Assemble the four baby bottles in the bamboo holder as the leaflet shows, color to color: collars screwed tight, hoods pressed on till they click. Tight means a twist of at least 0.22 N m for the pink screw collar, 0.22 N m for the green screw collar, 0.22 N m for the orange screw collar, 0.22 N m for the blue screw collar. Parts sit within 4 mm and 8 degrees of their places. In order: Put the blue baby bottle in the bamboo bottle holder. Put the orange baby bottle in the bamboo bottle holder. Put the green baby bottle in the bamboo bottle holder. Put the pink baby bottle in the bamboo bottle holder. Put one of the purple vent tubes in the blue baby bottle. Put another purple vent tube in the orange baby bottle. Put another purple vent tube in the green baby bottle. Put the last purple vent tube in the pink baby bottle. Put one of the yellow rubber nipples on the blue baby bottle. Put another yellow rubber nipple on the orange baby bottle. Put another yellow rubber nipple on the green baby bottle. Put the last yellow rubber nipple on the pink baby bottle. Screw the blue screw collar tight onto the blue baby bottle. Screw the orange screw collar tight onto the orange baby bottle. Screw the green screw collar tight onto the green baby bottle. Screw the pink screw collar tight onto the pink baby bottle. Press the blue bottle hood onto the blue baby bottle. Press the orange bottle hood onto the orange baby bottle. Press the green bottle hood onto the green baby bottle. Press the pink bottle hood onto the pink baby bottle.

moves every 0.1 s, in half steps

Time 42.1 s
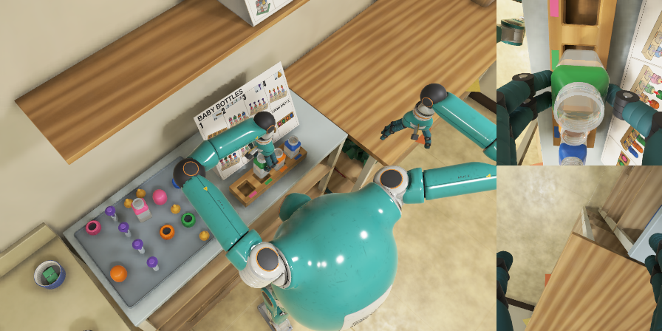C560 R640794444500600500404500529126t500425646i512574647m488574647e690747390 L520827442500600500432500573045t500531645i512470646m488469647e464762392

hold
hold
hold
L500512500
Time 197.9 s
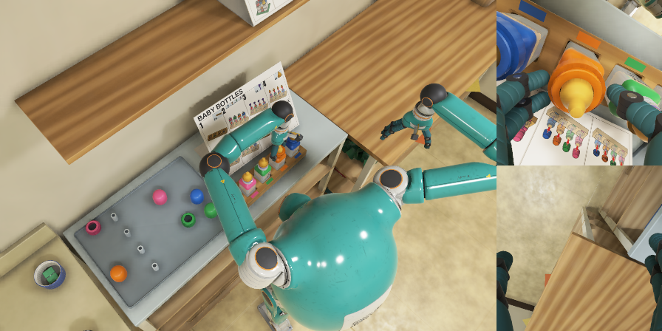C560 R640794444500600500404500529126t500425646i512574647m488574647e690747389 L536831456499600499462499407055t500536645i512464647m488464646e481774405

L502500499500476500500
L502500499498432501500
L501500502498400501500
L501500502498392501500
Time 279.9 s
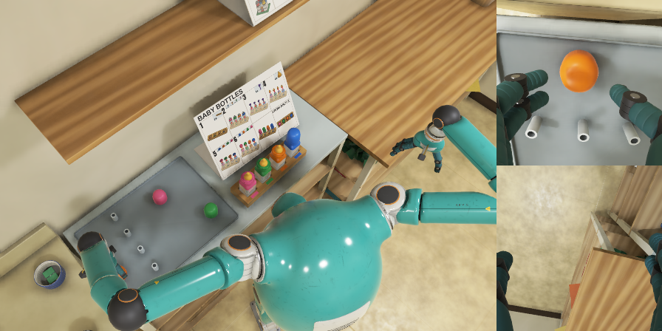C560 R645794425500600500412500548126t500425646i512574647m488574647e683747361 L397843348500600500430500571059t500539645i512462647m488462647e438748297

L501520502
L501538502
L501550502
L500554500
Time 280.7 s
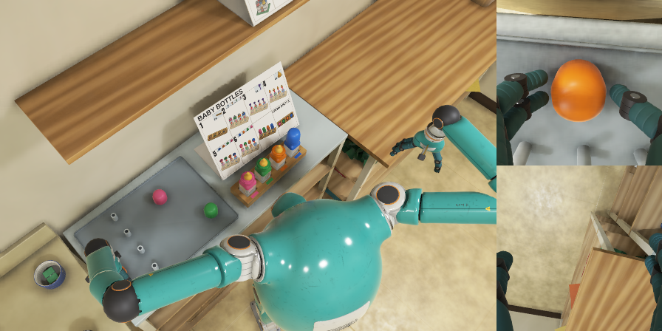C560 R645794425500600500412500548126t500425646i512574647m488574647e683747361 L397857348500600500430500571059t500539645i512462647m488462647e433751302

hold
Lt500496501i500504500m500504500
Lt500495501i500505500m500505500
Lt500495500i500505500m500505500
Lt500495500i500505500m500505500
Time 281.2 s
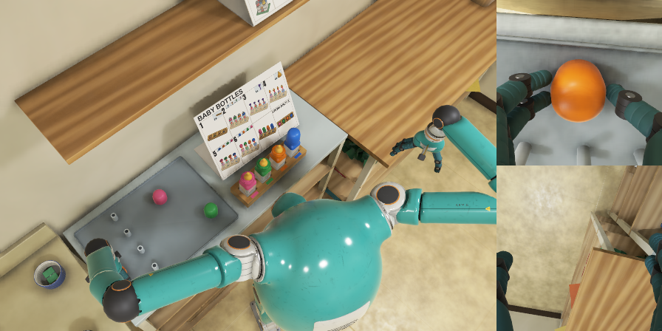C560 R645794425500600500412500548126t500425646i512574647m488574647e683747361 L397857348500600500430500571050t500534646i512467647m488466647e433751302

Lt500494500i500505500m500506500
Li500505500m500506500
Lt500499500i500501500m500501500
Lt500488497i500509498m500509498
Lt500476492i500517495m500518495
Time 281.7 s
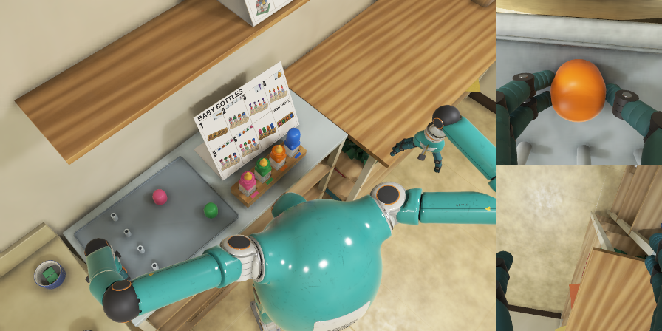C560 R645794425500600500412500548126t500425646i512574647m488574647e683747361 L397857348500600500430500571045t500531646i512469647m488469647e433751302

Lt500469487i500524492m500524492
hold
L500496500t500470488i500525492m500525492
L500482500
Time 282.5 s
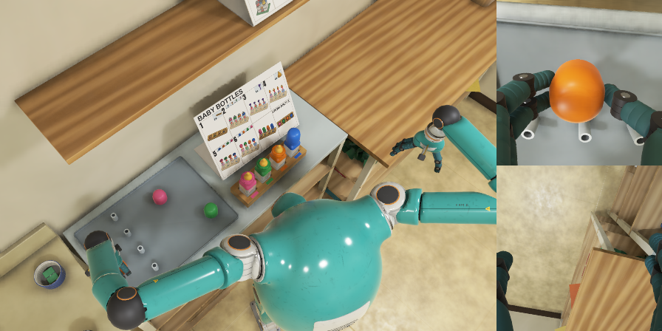C560 R645794425500600500412500548126t500425646i512574647m488574647e683747361 L401844351499600500430499571042t500529645i512470646m488470647e437748298

L571460558
L584468568
L592468575
L595468578
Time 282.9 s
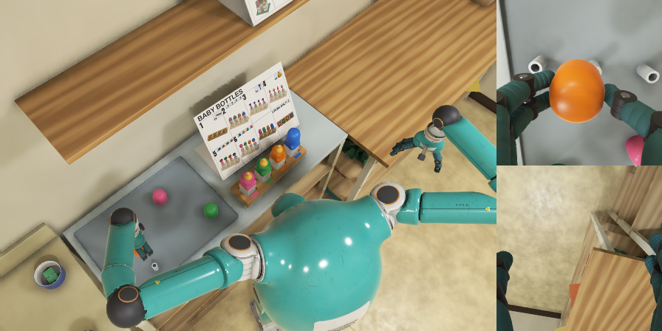C560 R645794425500600500412500548126t500425646i512574647m488574647e683747361 L420837366499600500430499571042t500529645i512470646m488470647e437748298

L595468578500500497500
L596468577
L596468577
L595466578
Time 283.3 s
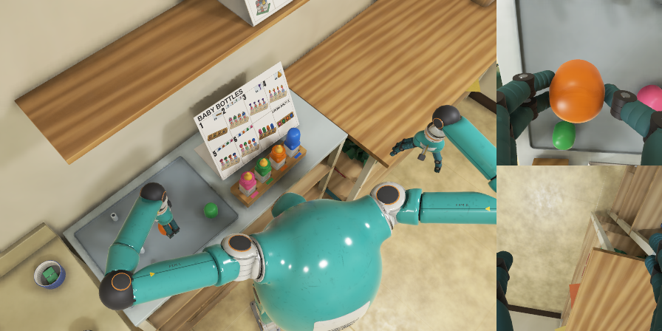C560 R645794425500600500412500548126t500425646i512574647m488574647e683747361 L441829383499600500430499572042t500529645i512470646m488470647e429752309

L595466578
L597466579
L596468577500500497500e475520624
L596468577e487516632
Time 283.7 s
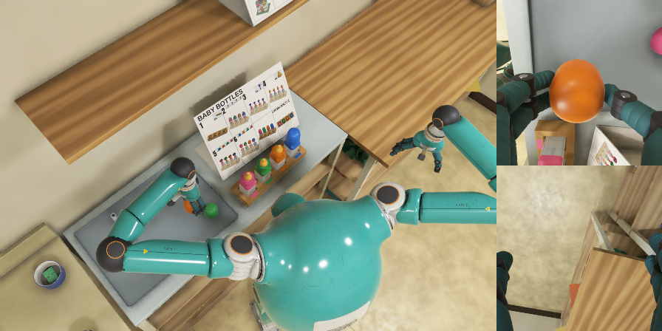C560 R645794425500600500412501548126t500425646i512574647m488574647e683747361 L460822397499600500430500572042t500529645i512470646m488470647e422758333

L595464578e501512637
L595468575e516506637
L595464575
L598470576499500498500
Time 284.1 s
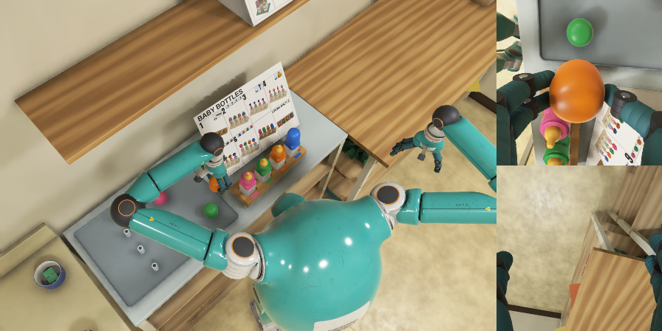C560 R645794425500600500412501548126t500425646i512574647m488574647e683747361 L483814416499600500430499572042t500529645i512470646m488470647e425760363

L596470577
L597480579500500497500
L599490577
L599496577
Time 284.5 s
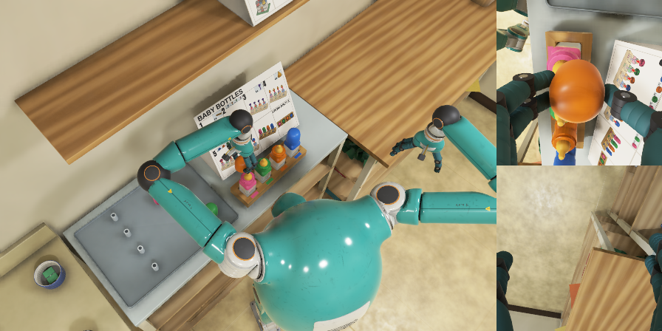C560 R645794425500600500412501548126t500425646i512574647m488574647e683747361 L505810432500600499430500572042t500529645i512470646m488470647e440759389

L599498580
L597500579
L596502577
L588506570
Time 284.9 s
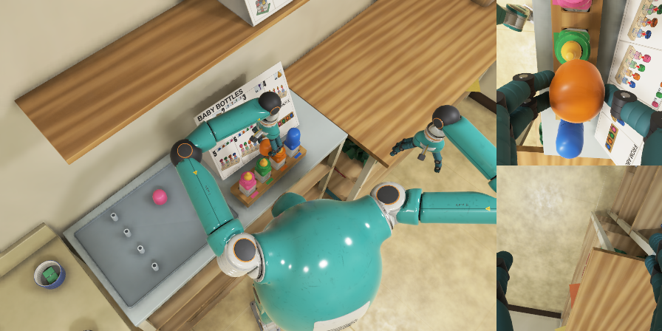C560 R645794425500600500412501548126t500425646i512574647m488574647e683747361 L526810449499600500430500572042t500529645i512470646m488470647e461759407

L573510557
L545518538502500499500
L524522521
L509516508
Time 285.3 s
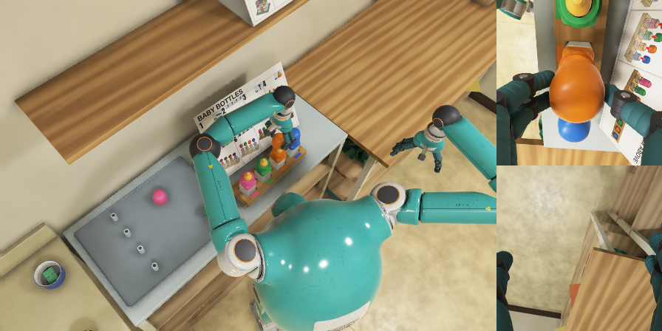C560 R645794425500600500412500548126t500425646i512574647m488574647e683747361 L536814457499600500430500572042t500529645i512470646m488470647e474761413

L501506502
hold
hold
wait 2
L500514500
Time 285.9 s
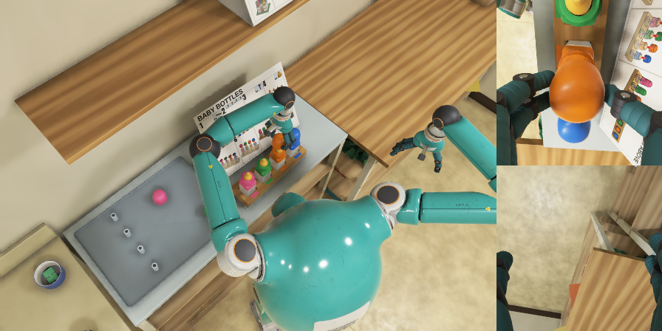C560 R645794425500600500412500548126t500425646i512574647m488574647e683747361 L536814457500600500430499572042t500529645i512470646m488470647e474762413

L500530500
L501542502
L503546500
L502542499
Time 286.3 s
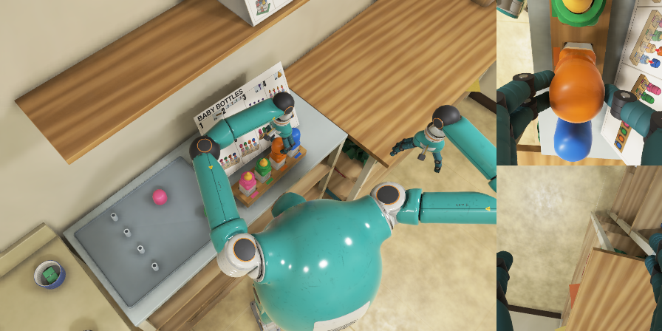C560 R645794425500600500412500548126t500425646i512574647m488574647e683747361 L536821457500600500430500572042t500529645i512470646m488470647e473766414

L500532500
L500524500
L500528500
Li500523494
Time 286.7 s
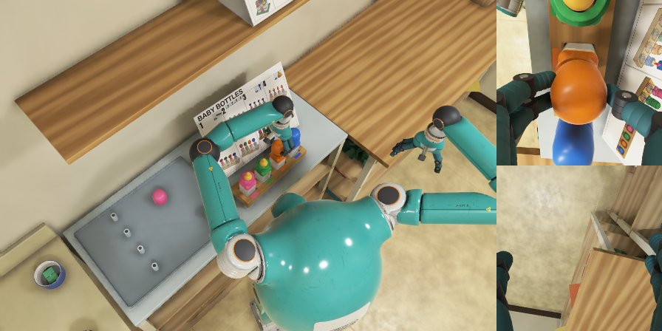C560 R645794424500600500412500548126t500425646i512574647m488574647e683747362 L536825457501600501430500572041t500530645i512471645m488471645e473768414

hold
L498516501
L498510501
L500508500
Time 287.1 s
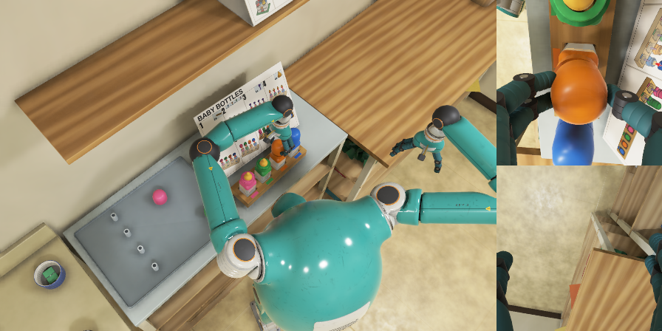C560 R645794425500600499412501548126t500425646i512574647m488574647e683747362 L536825457501600500430501572041t500530645i512472645m488471645e473768414

hold
hold
L498514501
L498518501
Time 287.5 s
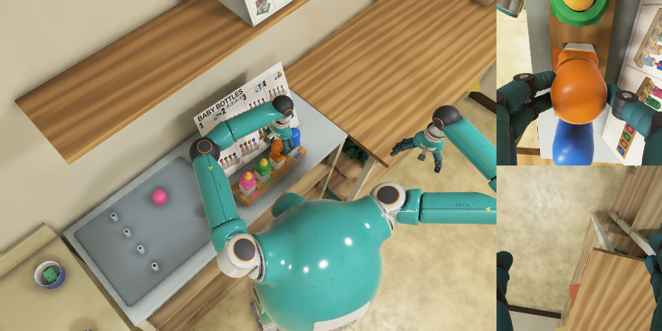C560 R645794425500600500412500548126t500425646i512574647m488574647e683747361 L536825457501600500430500572042t500530645i512471645m488471645e473768414

L500522500
L500524500
L498528501
L498530501
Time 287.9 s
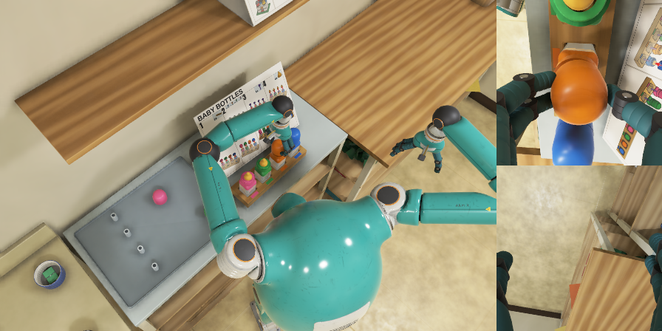C560 R645794424500600500412500548126t500425646i512574647m488574647e683747362 L536825457501600500430501572041t500530645i512472645m488472645e473768414

hold
hold
L499518498
L499508498
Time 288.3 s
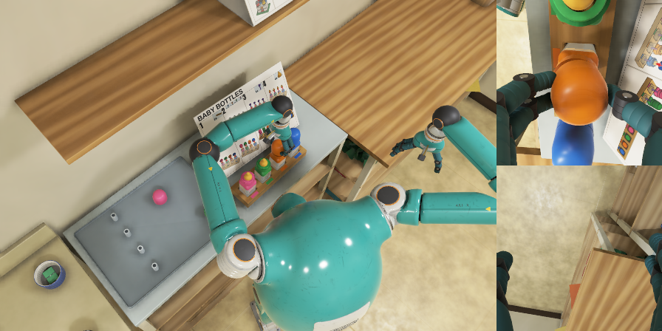C560 R645794424500600500412501548126t500425646i512574647m488574647e683747362 L536825457501600500430501572041t500530645i512472645m488472645e473768414

L500506500
hold
hold
hold
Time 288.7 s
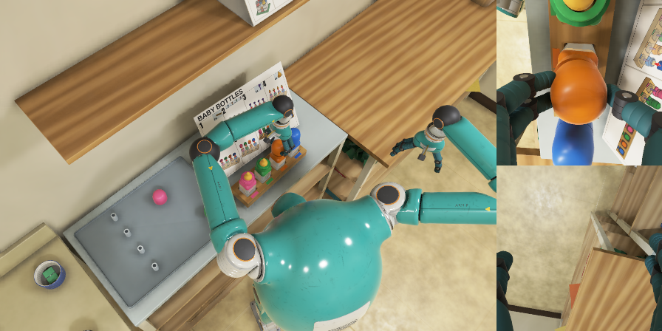C560 R645794425500600500412500548126t500425646i512574647m488574647e683747361 L536825457500600500430500572042t500530645i512471645m488471645e473768414

L500514500
L498518501
L497522500
L499526498
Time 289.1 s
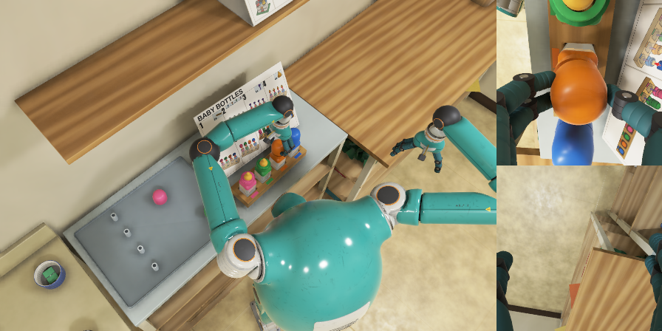C560 R645794424500600500412500548126t500425646i512574647m488574647e683747361 L536825457501600500430500572042t500530645i512471645m488471645e473768414

L500530500
L500534500
hold
hold
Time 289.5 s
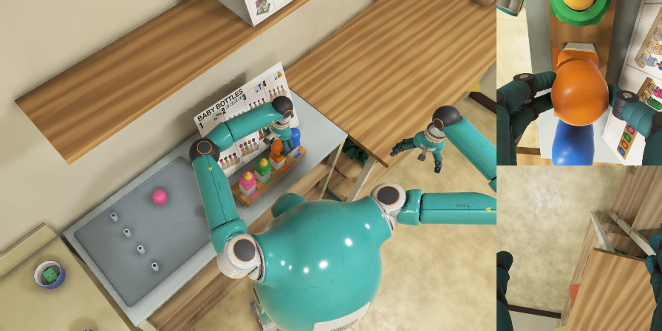C560 R645794424500600500412500548126t500425646i512574647m488574647e683747362 L536826457501600500430501572041t500531645i512472644m488472645e473768414

L497518500
L497506500
L500506500
L500506500
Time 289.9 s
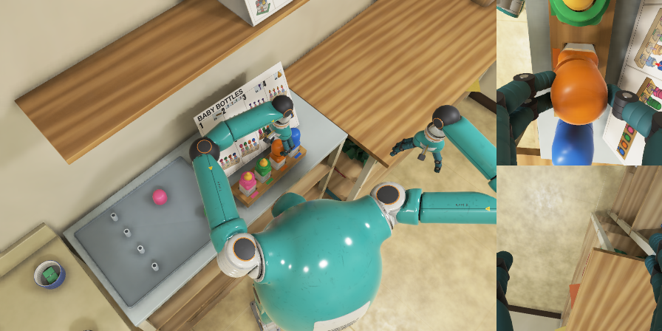C560 R645794425500600500412500548126t500425646i512574647m488574647e683747361 L536825457501600500430501572042t500530645i512471645m488472645e473768414

hold
hold
L500496500
L500482500
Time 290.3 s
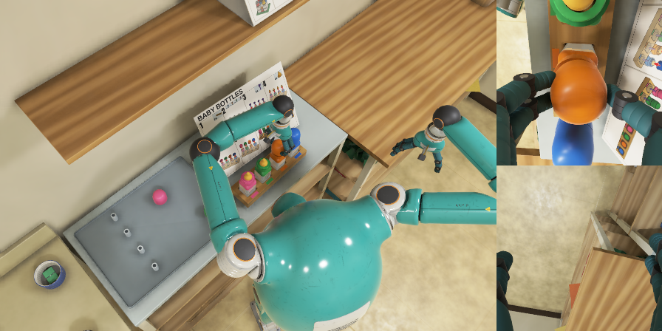C560 R645794425500600500412500548126t500425646i512574647m488574647e683747361 L536825457500600500430500572042t500530645i512471646m488471646e473767414

L500462500
L499450498
L498458501
L498472501i500524493
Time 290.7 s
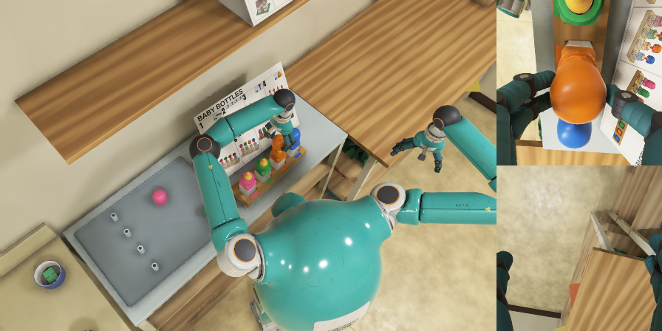C560 R645794425500600500412500548126t500425646i512574647m488574647e683747361 L536815457500600501430499572042t500530645i512471646m488471646e474762414

L500488500
L500496500
hold
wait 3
L500504500
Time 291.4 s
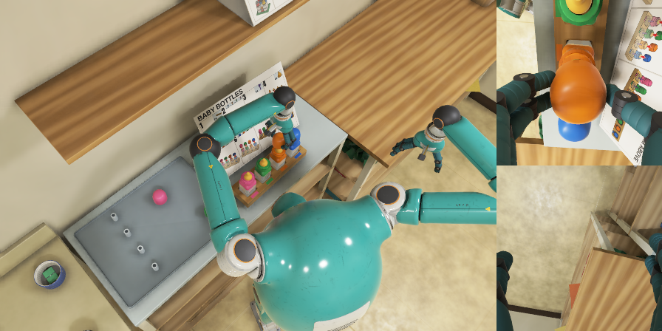C560 R645794425500600500412500548126t500425646i512574647m488574647e683747361 L536814457500600501430499572042t500530645i512471646m488471646e474761413

L498506501
hold
L500502500
hold
hold
